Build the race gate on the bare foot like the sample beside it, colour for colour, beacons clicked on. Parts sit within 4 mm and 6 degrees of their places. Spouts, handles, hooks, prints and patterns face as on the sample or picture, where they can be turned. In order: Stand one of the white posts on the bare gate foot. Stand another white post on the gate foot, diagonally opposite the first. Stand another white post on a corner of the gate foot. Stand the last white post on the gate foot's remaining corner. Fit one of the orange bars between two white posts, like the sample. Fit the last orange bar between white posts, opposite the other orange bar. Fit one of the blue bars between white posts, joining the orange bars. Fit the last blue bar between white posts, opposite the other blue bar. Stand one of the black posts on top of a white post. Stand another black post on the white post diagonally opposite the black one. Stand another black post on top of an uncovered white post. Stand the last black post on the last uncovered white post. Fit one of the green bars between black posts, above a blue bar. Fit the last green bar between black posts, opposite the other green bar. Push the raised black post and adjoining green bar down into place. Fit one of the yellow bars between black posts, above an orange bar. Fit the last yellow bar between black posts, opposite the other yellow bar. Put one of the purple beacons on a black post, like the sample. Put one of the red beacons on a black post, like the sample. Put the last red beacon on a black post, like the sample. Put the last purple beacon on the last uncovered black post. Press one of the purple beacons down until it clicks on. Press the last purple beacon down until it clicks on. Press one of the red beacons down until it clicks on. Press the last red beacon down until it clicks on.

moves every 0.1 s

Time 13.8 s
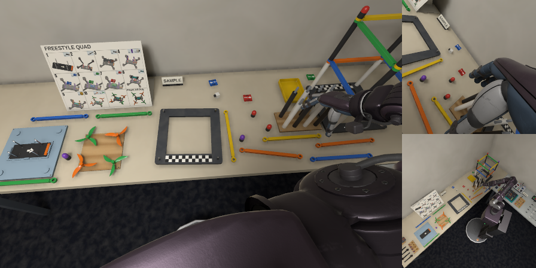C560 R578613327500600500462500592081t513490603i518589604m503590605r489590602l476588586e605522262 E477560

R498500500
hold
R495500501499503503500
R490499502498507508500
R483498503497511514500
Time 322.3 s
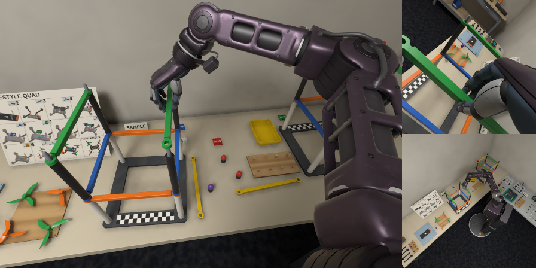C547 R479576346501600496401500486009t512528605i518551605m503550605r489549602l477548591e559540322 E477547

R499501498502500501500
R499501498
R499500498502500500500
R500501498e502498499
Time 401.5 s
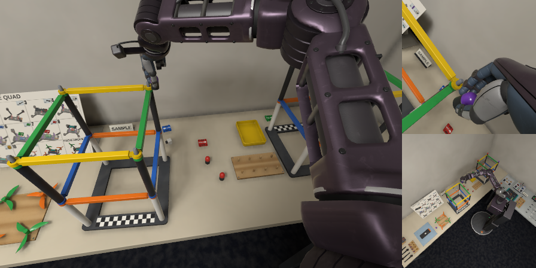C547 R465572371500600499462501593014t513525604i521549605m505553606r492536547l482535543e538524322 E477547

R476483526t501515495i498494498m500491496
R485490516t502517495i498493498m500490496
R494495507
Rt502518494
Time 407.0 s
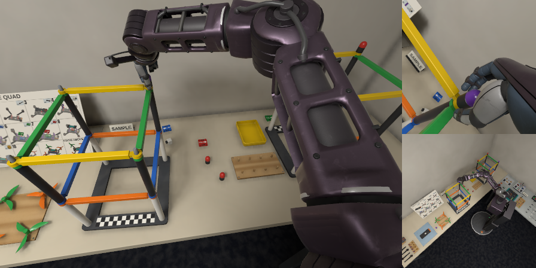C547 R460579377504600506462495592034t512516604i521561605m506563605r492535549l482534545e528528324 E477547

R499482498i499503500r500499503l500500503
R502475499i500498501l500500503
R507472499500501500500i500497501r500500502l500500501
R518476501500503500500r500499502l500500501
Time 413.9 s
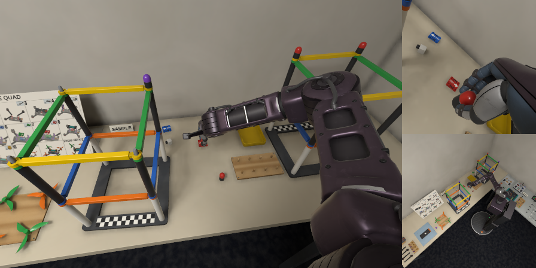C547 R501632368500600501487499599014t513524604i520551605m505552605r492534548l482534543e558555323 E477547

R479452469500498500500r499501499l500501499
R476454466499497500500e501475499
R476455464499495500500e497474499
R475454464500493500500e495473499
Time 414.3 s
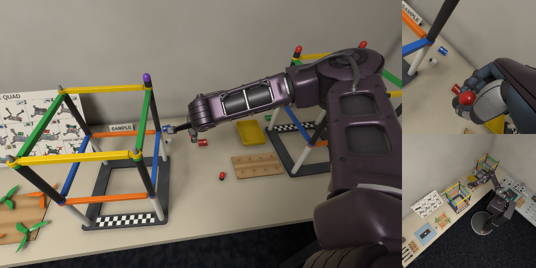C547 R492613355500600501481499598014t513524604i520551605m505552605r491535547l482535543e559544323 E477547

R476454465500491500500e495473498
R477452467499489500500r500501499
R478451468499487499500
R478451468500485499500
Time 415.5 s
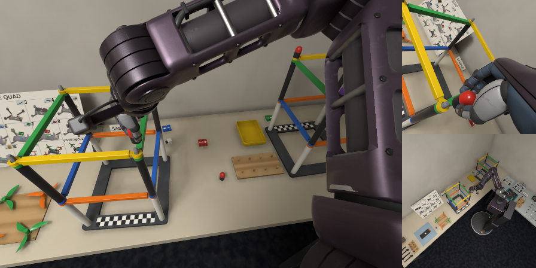C547 R465568316500600500440500580014t513524604i520551605m505552605r491536547l482535543e544511316 E477547

R494496491
R498499497
hold
hold
hold
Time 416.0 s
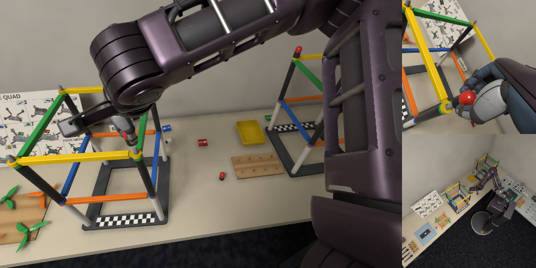C547 R464568315500600500440500580014t512524604i520551605m505552605r491536547l482535543e542510315 E477547

hold
hold
R498501498
hold
hold
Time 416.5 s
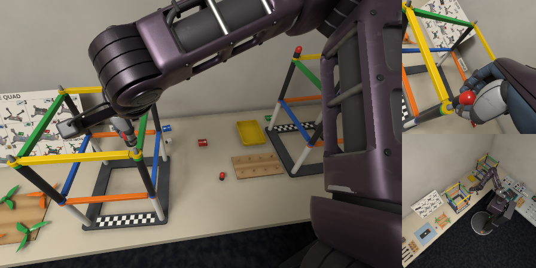C547 R464568315500600500440500580014t512524604i520551605m505552605r491536547l482535543e542510315 E477547

hold
hold
R500503500
R500507500
R500510500
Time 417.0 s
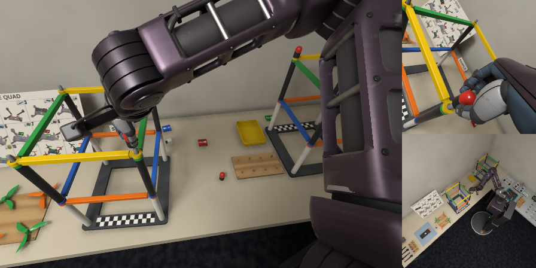C547 R464570315500600500440500580014t512524604i520551605m505552605r491536547l482535543e542511316 E477547

R499508500
R499505499
hold
hold
hold
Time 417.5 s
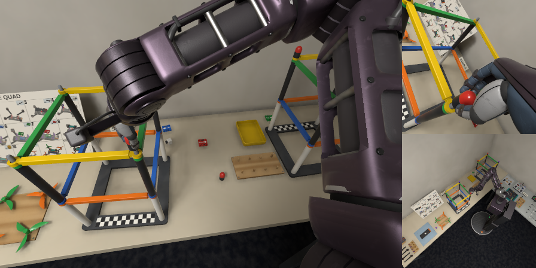C547 R464572315500600500440500580014t512524604i520551605m505552605r491536547l482535543e541512316 E477547

hold
R499501498
hold
R500502498
hold
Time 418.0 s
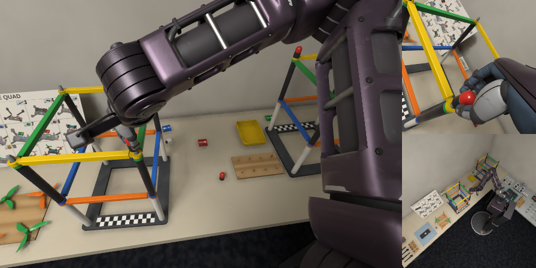C547 R464572315500600500440500580014t512524604i520551605m505552605r491536547l482535543e541512317 E477547

R499502499
hold
R499501499
R499501499
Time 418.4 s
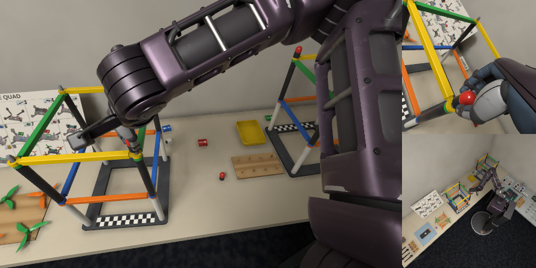C547 R464573315500600500440500580014t512524604i520551605m505552605r491536547l482535543e541513317 E477547

R500502499
R499502499
hold
hold
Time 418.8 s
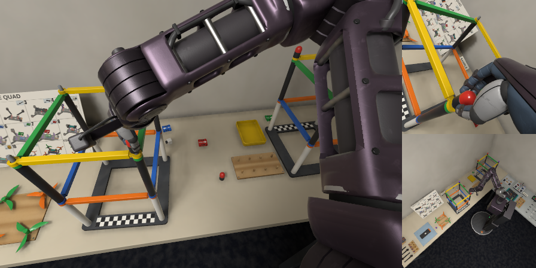C547 R464574315500600500440500580014t512524604i520551605m505552605r491536547l482535543e541513317 E477547

hold
R500501499t500517494r500501500
R500503499
R499505499
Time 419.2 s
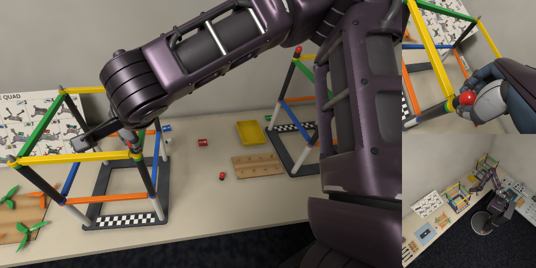C547 R464574315500600500440500580014t511525604i520551605m505552605r492536547l482535543e541513317 E477547

R499505498
R499505498
R499505499
R499504499t503517495
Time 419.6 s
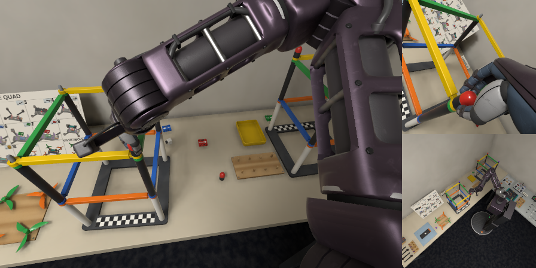C547 R464577315500600500440500580014t511524604i520551605m505552605r492536547l482535543e540515318 E477547

hold
R500501499
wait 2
R499500499t502513496i499494498m500494497
R499499499t501504499i500498499m500498499
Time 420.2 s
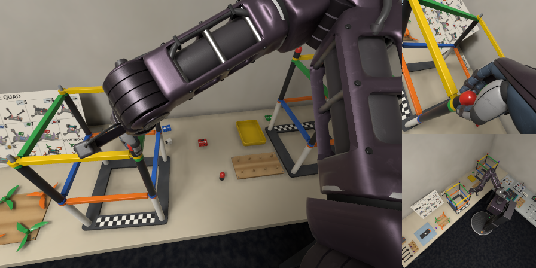C547 R464577315500600500440500580014t511524604i520551605m505552605r492536547l482535543e540515318 E477547

R499498499t500499500i500501500m500501500
Rt500497500i500503500m500503500
R499498499t500495500i500505500m500505500
R499497499t501490500i500512500m500511500r500499504l500500502
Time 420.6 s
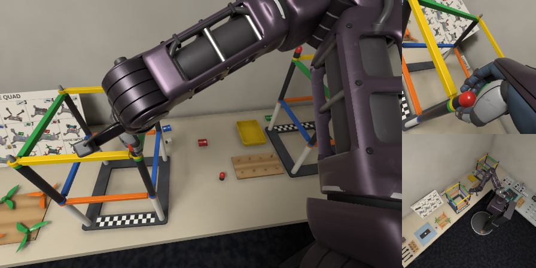C547 R464576315500600500440500580023t511520604i520555605m505556605r492536547l482535543e540515318 E477547

R499491499t501493500i500510500m500509500r500499503l500499503
R500484499t501496500r500498506l500498505
R502477500t501500500i500502500r500500503l500499503e509486491
R506474503500502500500r500501503e512481486
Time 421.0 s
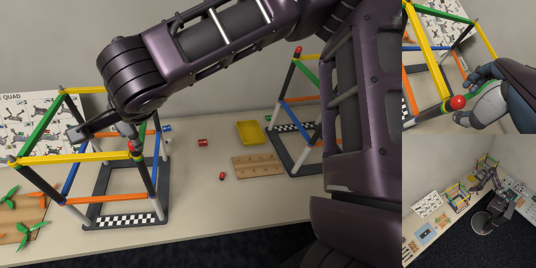C547 R465570315500600500440500580036t512515604i520564605m505564605r492535552l482533547e542512316 E477547

R516478510500507500500r500500502l501500501e520481484
R526485517500511500500r500500502l501500501e527491488
R534498523500514500500e531501493
R536511526500514500500r500499501l500500501e528504494
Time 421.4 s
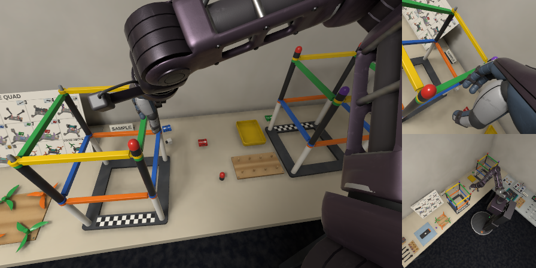C547 R475566323500600500453500588036t513515604i520564605m505564605r492535554l482533548e552508311 E477547

R534526527501513500500l500500501e524509498
R530536525501511499500l500500502
R526544523500509499500r500499501
R523547522500507499500
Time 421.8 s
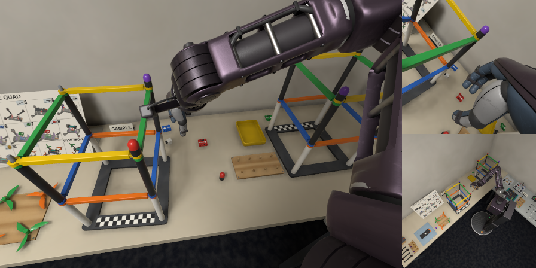C547 R488580333500600500466500594036t513515604i520564605m505564605r492534555l482533550e560514313 E477547

R520548521500506500500
R519549519501506500500
R518550518501505500500
R517551517501505500500e511542509
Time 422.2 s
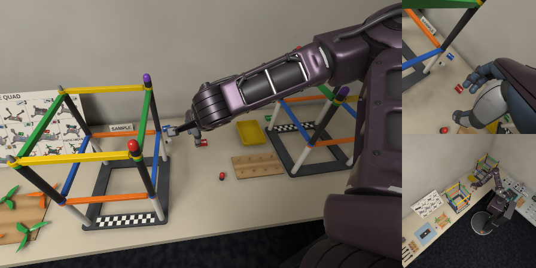C547 R494597340500600500472500596036t513515604i520564605m505564605r492533556l482533550e564528317 E477547

R517551517500504500500e513546506
R518552516500504500500e513547503
R519551515500504500500e511543500
R519550514501504500500e511540498
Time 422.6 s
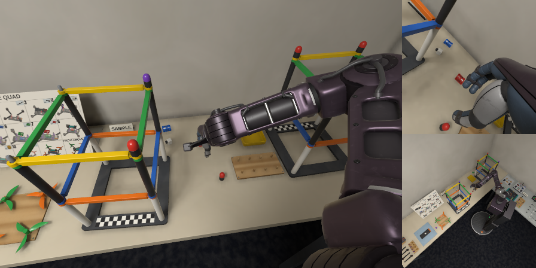C547 R502618346500600499478501597036t513515604i520564605m505564605r492533556l482533550e568545318 E477547

R520551513501504500500
R521552511501504500500
R521551510500504500500
R521551508500503500500
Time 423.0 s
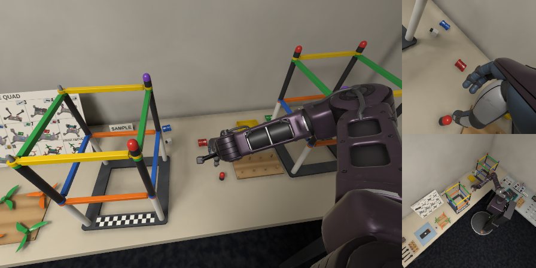C547 R511641352500600500484501599036t513515604i520564605m505564605r492533556l482533550e570558317 E477547

R520550507500503500500
R519546506501503500500
R516537505
R512526504501502500500e497513498
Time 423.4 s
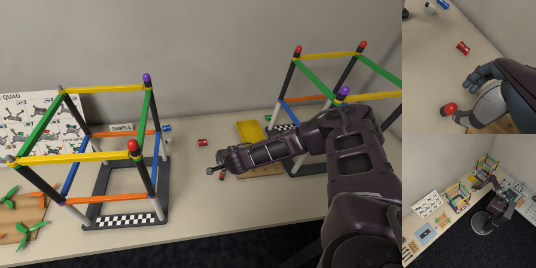C547 R519658354500600500487500599036t513515604i520564605m505564605r492533556l482533550e570568316 E477547

R506513502
hold
hold
R499499499
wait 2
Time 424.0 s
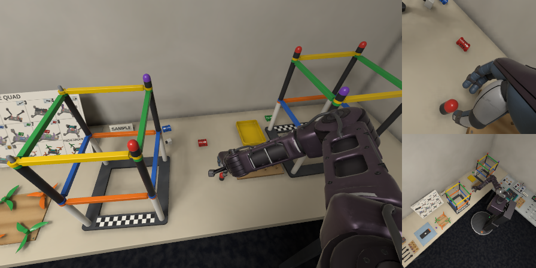C547 R520661355500600500488500599036t513515604i520564605m505564605r492533556l482533550e569570316 E477547

R499506499
R500512500500499501500
R500517500
R500518500
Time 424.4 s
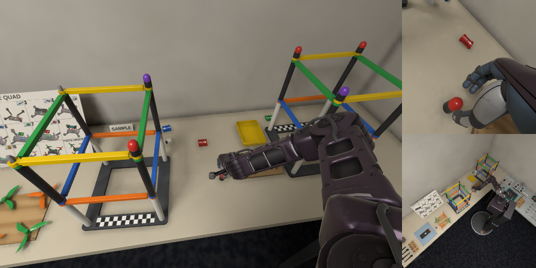C547 R520666355499600500487500599036t513515604i520564605m505564605r492533556l482533550e568573316 E477547

R499517499
R499515499
R500513499
R500511498
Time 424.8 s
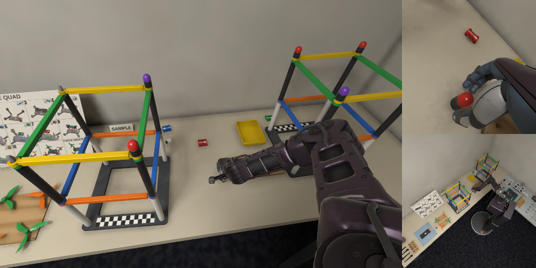C547 R520672355499600500487500599036t513515604i520564605m505564605r492533556l482533550e565577315 E477547

R499506499
hold
hold
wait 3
R501499500
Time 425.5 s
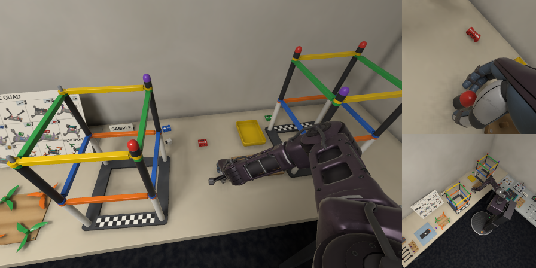C547 R520673355499600500487500599036t513515604i520564605m505564605r492533556l482533550e565579315 E477547

hold
hold
hold
Rt500505500i500495500m500495500
hold
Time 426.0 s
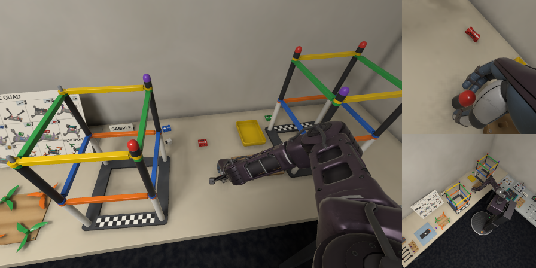C547 R520673355499600500487500599032t513517604i520561605m505562605r492533556l482533550e565579315 E477547

R499500499m500495500
Rt500504500i500496500m500495500
Ri500496500m500495500
R499499499t500503500i500496500m500495500
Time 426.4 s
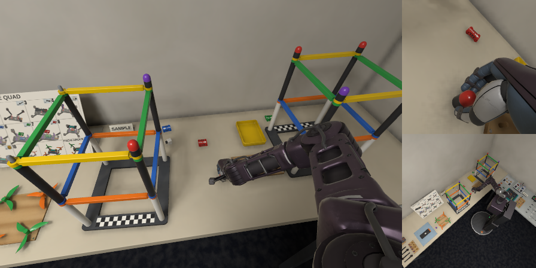C547 R520673355499600500487500599022t513522604i520556605m505556605r492533556l482533550e565579315 E477547

Rt500504500i500496500m500495500
Ri500496500m500495500
Rt500501500i500496500m500497500
Rt500499500i500495500m500500499
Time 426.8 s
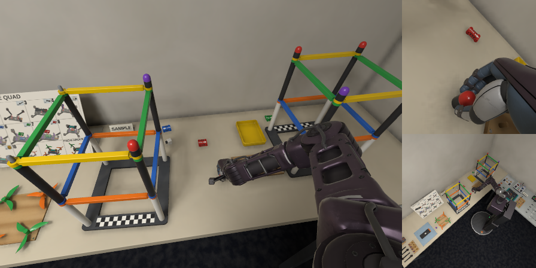C547 R520673355499600500487500599017t513522605i520552605m505552606r492533556l482533550e565579315 E477547

Ri500495500
Rt500508498i499498499m500496498r500500499
Rt501516496i499497498m500493498r500500498l500500498
Rt501514497i499498499m500494499r500500497
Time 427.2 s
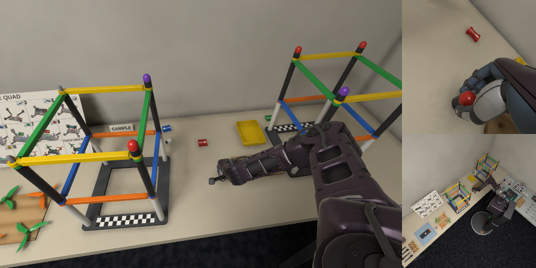C547 R520673355499600500487500599015t513524604i520551605m505552605r492533554l482533549e565579315 E477547

R499498499t501510498i499497499m500495499l501500498
R499492499t501510498i499495499m500493498r500500498l501500498e501492503
R499483499t501512497i499493498m500492497r500500498
R499474499r500500498l500500498
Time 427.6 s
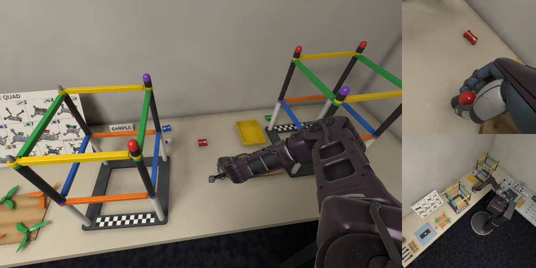C547 R520669355499600500487500599015t513524605i520551605m505552606r492533552l483533547e566576316 E477547

R499466498t501513496i499494498r500500498l500500498
R498457498t501514496m499492496r500500498
R495449498500499500500t501515495r500500498l500500498e516468499
R492444496499498499500t501516495i498493498m499491496r500501498e514466499
